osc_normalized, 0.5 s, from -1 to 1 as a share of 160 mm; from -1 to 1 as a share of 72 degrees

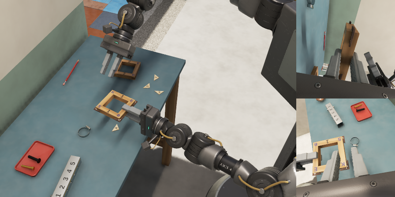R 598 -407 216, 61 44 -66, 59 -81 0, 23. L 574 -293 124, 58 -81 0, 0 0 100, 19. Camera 814 457 1014, -27 -63 -73, -92 39 1

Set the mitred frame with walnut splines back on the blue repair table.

[0.035, 0.163, -0.296, 0.007, -0.003, 0.000, 0.17, 0.001, 0.001, 0.000, 0.000, 0.000, 0.000, 1.00]
